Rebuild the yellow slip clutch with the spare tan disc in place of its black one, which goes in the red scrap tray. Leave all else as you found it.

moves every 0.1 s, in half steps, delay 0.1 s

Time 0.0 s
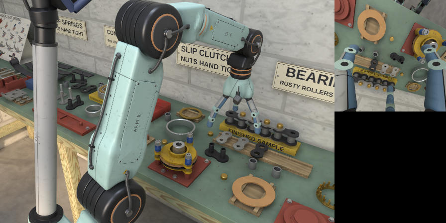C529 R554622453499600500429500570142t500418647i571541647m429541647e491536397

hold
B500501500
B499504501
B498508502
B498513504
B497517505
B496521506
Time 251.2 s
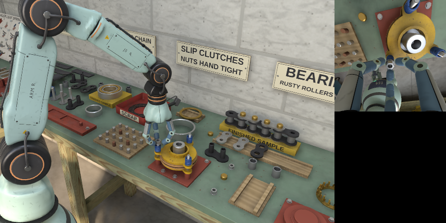C529 R493648463500600500532500405027t500478647i519511646m481510646e427536433

R500502500498384499500
R500502500499384502500i499500500
R500500500499380502500
R500500500500382500500
R500500500500382500500
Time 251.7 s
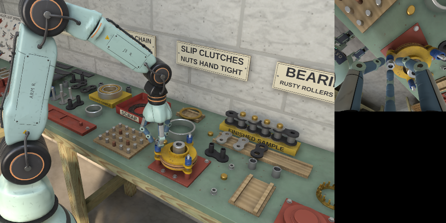C529 R493649463500600500599500487027t500478647i519511646m481511647e427536433

R500500500498384499500
R500500500498384499500
R500500500500382500500
R500500500500382500500
R500500500498382499500
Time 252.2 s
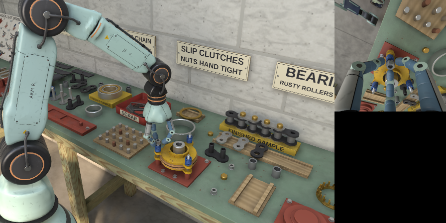C529 R493649463500600500555500584027t500478647i518511646m481511647e427536433

R500500500498384499500
R500500500499382502500
R500502500499382502500
R500502500498392499500
R500500500499432497500
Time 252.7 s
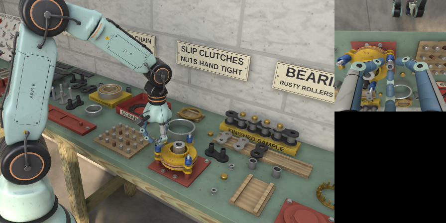C529 R493649463500600500449500586027t500478647i518511646m481511647e427536433

R500498500500476500500
hold
hold
R499502502500452500500t500506500i496498500m504498500
R499502502500408500500
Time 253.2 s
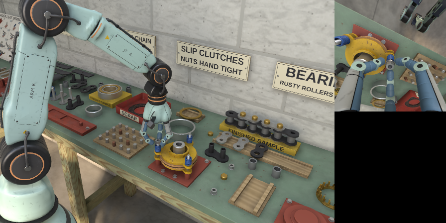C529 R493649463500600500422500563027t500478647i518511646m481511647e427536433

R500500500500428500500t500506500i496497500m504498500
R500500500500470500500t500506500i496497500m504497500
R500500500500512500500t500500499i496497500m504497500
R500500500500544500500i496498500m504497500
R500500500500566500500t500505498i497499498m503498498
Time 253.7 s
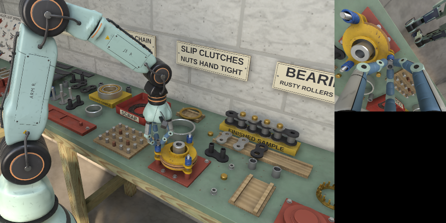C529 R493649463500600500406500534015t500484647i513507647m487508647e427536433

R500500500500580500500t500511496i491496495m508495495
R502502501500596500500t500515494i486493491m513491491
R500500500500610500500t500515493i485492491m515490490
R499500502501616498500m515489490
R499500502501618498500i485491491
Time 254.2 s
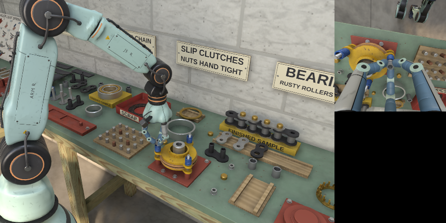C529 R493649463500600500466500594011t500486646i512507646m488508646e427536433

R500500500502618501500
R500500500502616501500
R500500500500618500500
R500500500500618500500
R500500500502618501500i485492491m514488490
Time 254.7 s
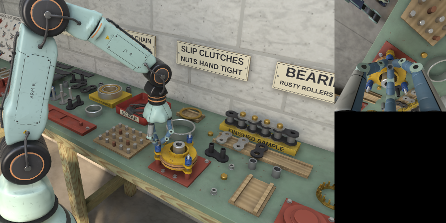C529 R493649463500600500561500579011t500486647i512507646m488508646e427536433

R500500500503616499500
R500500500501620498500
R500500500500620500500
R500500500500616500500
R500500500502618501500
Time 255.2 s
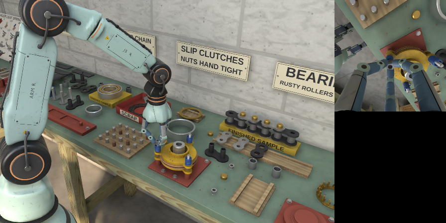C529 R493649463500600500595500469011t500486646i511507646m488508646e428536433

R500500500502618501500
R498500499500618500500
R498500499500618500500
R498500499500618500500
R498500499500616500500
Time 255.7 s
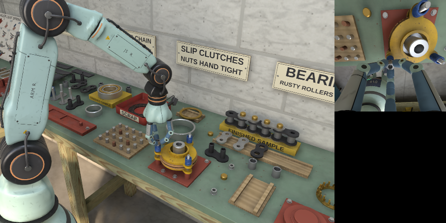C529 R493649463500600500525500403011t500487646i512507646m488508646e428536433

R498500499500616500500
R498500499500618500500
R497500501500608500500
R497500501500568500500
Rm514487490
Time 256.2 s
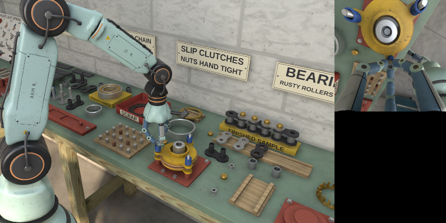C529 R493649463500600500426500432011t500486647i512507646m488507646e428536433

hold
hold
R499500502500498500500t500507497i492496496m507494496
R499500502500488500500t500501500i499500500m501500500
R499500502500446500500t500498500i502501500m498501500
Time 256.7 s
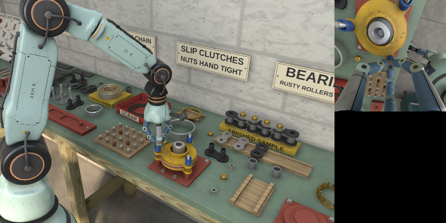C529 R493649463500600500419500441011t500486647i512507646m488507646e428536433

R499500502500404500500t500496500i503502500m497502500
R500500500500386500500t500493499i506502499m495503499
R500500500500382500500i506502500m495503500
R500500500500384500500m497502500
R500500500500384500500t500499500i501501501
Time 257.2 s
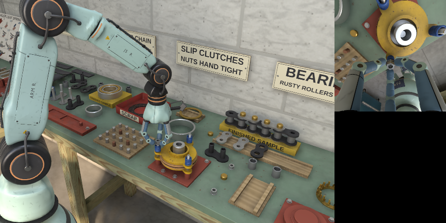C529 R493649463500600500489500401025t500479646i517510646m483510646e428536433

R500500500500380500500
R500500500498382499500
R500500500498382499500
R500500500500382500500
R500500500499382502500
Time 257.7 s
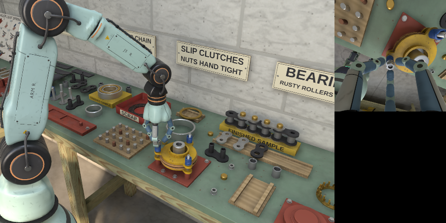C529 R493649463501600500590499456027t500478646i519511647m482511646e427536433

R500500500497382501500
R500500500500382500500
R500500500500382500500
R500500500500382500500
R500500500500382500500
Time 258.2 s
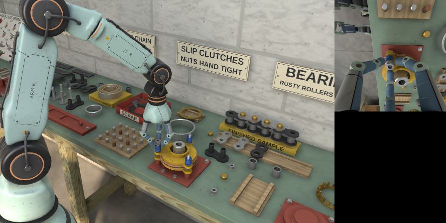C529 R493649463500600500579500561027t500478646i519511647m482511646e427536433

R500500500498384499500
R500500500498384499500
R500500500498380499500
R500500500500382500500
R500500500500382500500
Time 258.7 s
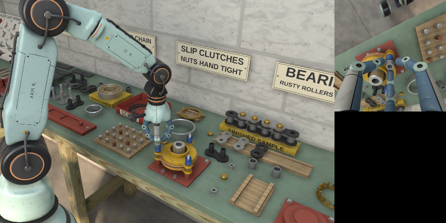C529 R493649463501600500491500600027t500478646i519511647m482511646e427536433

R500500500498392499500
R500500500498432499500
R500500500500476500500
hold
hold
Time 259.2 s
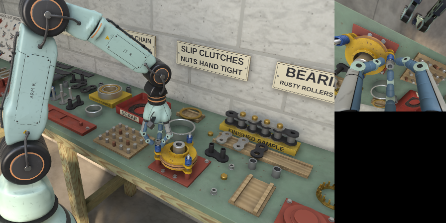C529 R493649463500600500425500566027t500478646i519511647m482511646e427536433

R500500500500452500500t500505500i496497500m503498500
R500500500498408499500
R500500500498420499500t500505500i495497500m503498500
R500500500500458500500t500505500i495497499m504498500
R500500500500504500500t500505500i495497499m504498500
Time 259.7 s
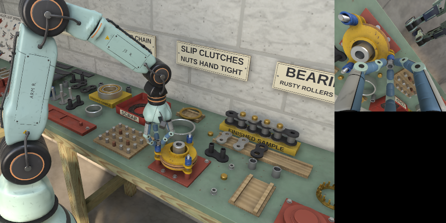C529 R493649463501600500403501526019t500483646i515509647m484509646e427536433

R500500500500540500500t500499500i499500500m504498500
R500500500500564500500t500499500m504498500
R500502500502580501500t500505498i495497497m503497498
R500502500502594501500t500511496i488494494m509494494
R500502500500602500500t500515493i483491490m514490490
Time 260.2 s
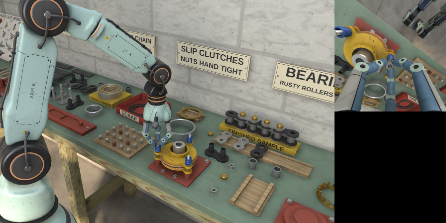C529 R493649463500600500426500567014t500485647i513507647m488508646e427536433

R500500500500608500500i483491490m515490490
R500500500500608500500m514490491
R500500500502610501500
R500500500502608501500
R500500500500610500500
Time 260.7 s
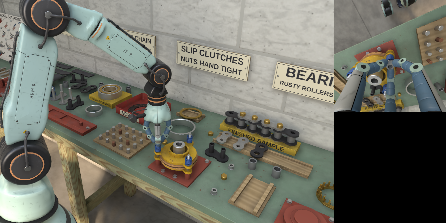C529 R493649463500600500508500600012t500486647i512507646m489508646e428536433

R500500500500610500500
R500500500502610501500
R500500500502610501500
R500500500500608500500m514491492
R500500500500608500500
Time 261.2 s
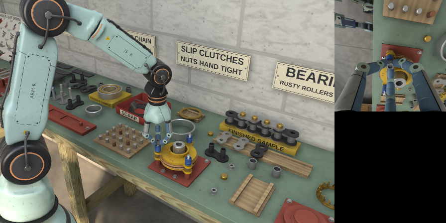C529 R493649463500600500594500534012t500486647i512507646m489508646e428536433

R500500500501608498500
R500500500503608499500
R500500500502608501500
R500500500500610500500
R499500502500608500500
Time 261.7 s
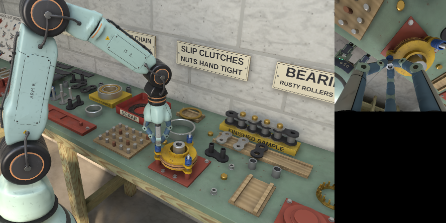C529 R493649463500600500578500437012t500486647i512507646m489508646e428536433

R500500500503610499500
R500500500503610499500
R500500500500610500500
R500500500500608500500
R500500500500608500500
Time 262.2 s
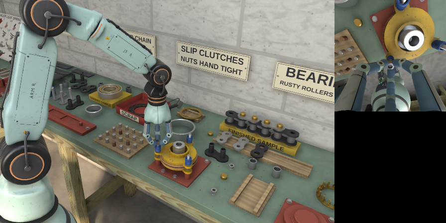C529 R493649463500600500496500400012t500486646i512507646m489508646e428536433

R500500500500610500500
R500500500500602500500
R500500500501564498500
R500500500501522498500
R500500500500504500500t500512494i486493492m511493494
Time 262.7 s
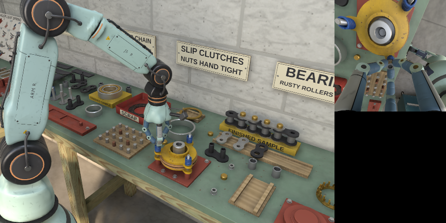C529 R493649463500600500420500441012t500486646i512507646m489508646e428536433

Rt500510495i488494493m509495495
Rt500507497i491495496m507496497
R500500500500498500500t500503499i497498499m502498499
R500500500500488500500t500499500i501500500m499500500
R500500500500448500500t500497500i502501500m497501500
